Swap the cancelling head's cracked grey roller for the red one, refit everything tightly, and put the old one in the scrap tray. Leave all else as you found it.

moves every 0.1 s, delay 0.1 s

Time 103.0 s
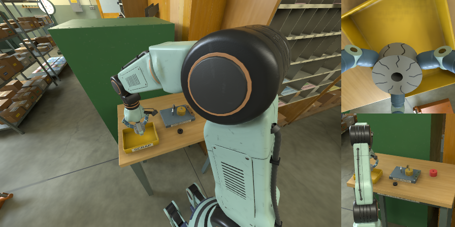C544 R461612339500600500443500418047t500467638i527515634m473515634e520516285

hold
hold
hold
hold
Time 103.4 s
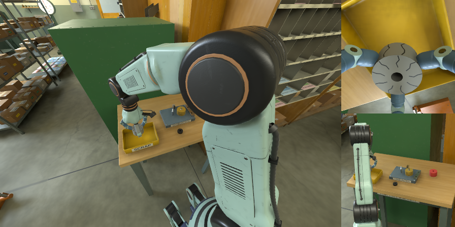C544 R460613338500600500443500418047t500467638i527515634m473515634e519516285

R500508500t500507497m507496498
R500517500
R500522501
R500522500
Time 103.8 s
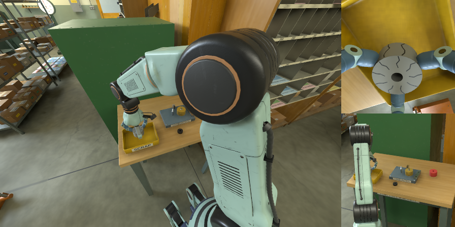C544 R460618338500600500443500418047t500467638i527515634m472515635e518517286

R500517500
R500511500i493496498
R500506500
hold
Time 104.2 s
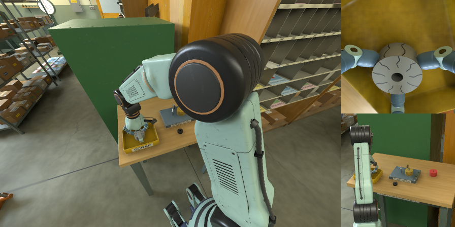C544 R460624338500600500443500418047t500468638i527516634m472515635e516518289

R500499500501500499500
hold
R500500500500500500500
hold
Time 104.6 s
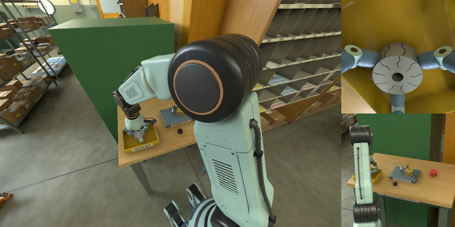C544 R460624338500600501443501418047t500468637i527516634m473516635e515518289

hold
Rt500506497i495496498m506497498
Rt500502500i498499500m502499500
Rt500499501i501500501m499500501
Rt500496504i502502504m497501504
Rt500494506i504502507m496502507
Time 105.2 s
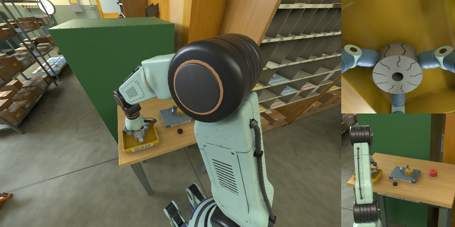C544 R460624338500600500443500418051t500466639i529517636m471516636e515518289

Rt500494504i506503507m495503507
Ri504502503m496502503
Ri502501501
Rt500499499
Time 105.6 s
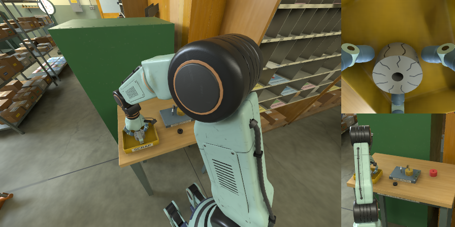C544 R460624338500600500443500418062t500460643i534519642m466519642e515518289

Rt500500499m500501500
R500499500m500501500
R500493500
R501484500
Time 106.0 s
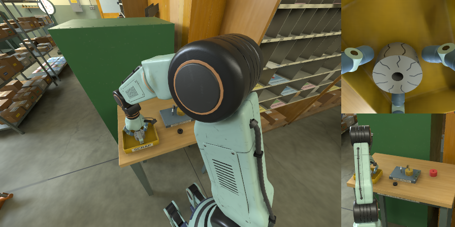C544 R460624338500600500443500418063t500460642i534519642m466520642e516518289

R503473502
R508466506
R521469517
R535476528
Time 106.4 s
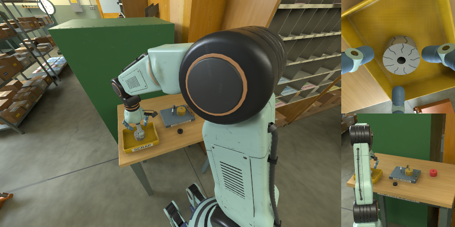C544 R462612340500600500443500418063t500460642i534520642m466520642e519516286

R544485536
R548492539
R549498539
R550501540
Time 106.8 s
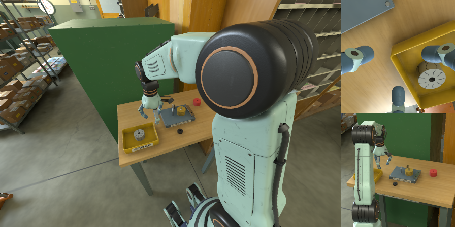C544 R484606358499600500443500418063t500460642i534519642m466520642e526515288

R550504540
R549505540
R549507539
R549507539
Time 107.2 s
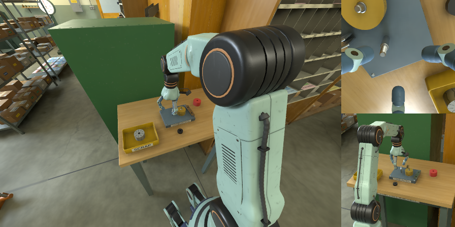C544 R503607373499600500443499418063t500460642i534519642m466520642e528517294

R549507540
R549508540
R549509539
R549509539
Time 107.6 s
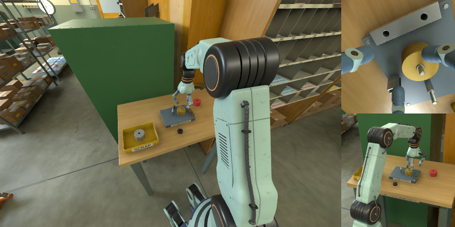C544 R524611390499600499443499418063t500460642i534519642m466520642e532523306

R547510537
R544511535
R533511526
R522509517
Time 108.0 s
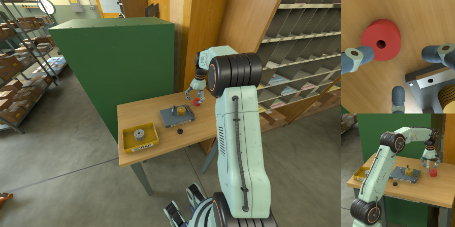C544 R544615405500600499443499418063t500460642i534519642m466520642e539533320

R511505509
R503502503
hold
hold
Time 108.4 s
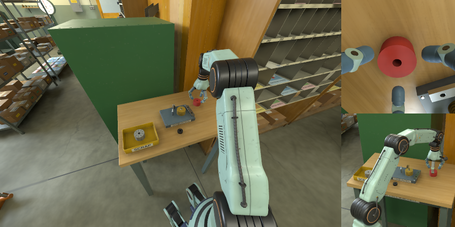C544 R548617409500600500443500418063t500460642i534520642m466520642e542537325

hold
hold
R498507501
R496514502
R497517501
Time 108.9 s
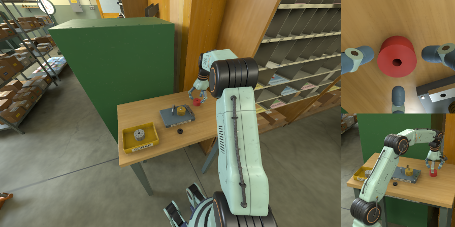C544 R548618409500600500443500418063t500460642i534519642m466520642e541537325

R499515500
R500512500
R500509500
R500505500
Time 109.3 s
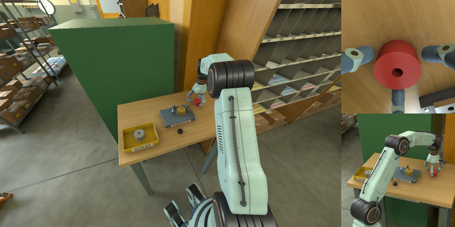C544 R547625409500600500443500418063t500460642i534520642m466520642e541539326

hold
hold
Rt500502498i497498494m504497494
Rt500505493
Ri497498494m504498494
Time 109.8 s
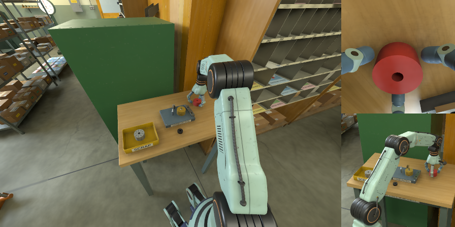C544 R547626409500600500443500418058t500462641i532518639m468518639e541539326

Ri496498495m504498495
Rt500501498i496498496m504498496
Rt500501499i496498498m504498498
Rt500502500i499500500m499500500
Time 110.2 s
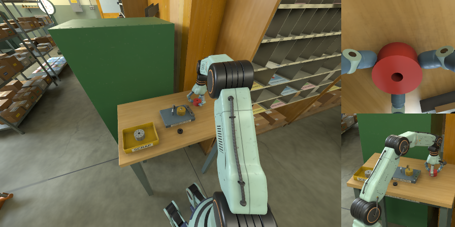C544 R547626409500600500443500418050t500465635i528516634m473516633e541539326

Rt500501503i496498499m503498499
Rt500504502i492496497m507496497
Rt500507500i490494495m510495495
R500499500i491495496m509495496
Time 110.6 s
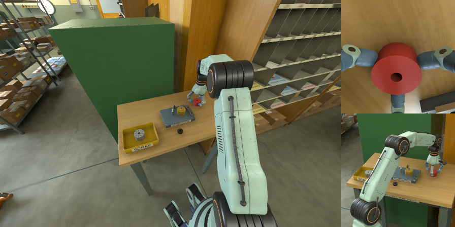C544 R547625409500600500443500418048t500466638i527516633m473515633e541539326

R499491499
R495481496m508496497
R483473486500499500500
R470469477500498500500t500507497i492496497
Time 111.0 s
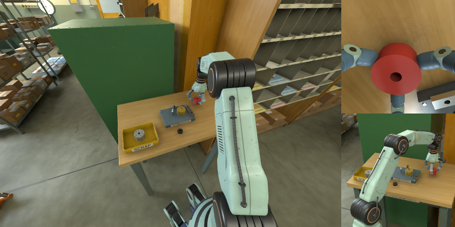C544 R545620408500600500443500418047t500466638i527515633m473515633e540538325

R460471469499497500500
R455476464499497500500
R452481462500497500500
R451484462500497500500
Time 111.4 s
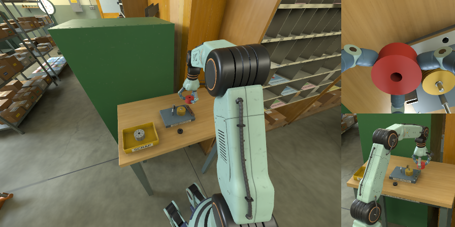C544 R528609394500600500446501416047t500467638i527515633m473515633e534527312

R451487463499497501500
R455490465499498501500
R466496473
R478501482499499500500
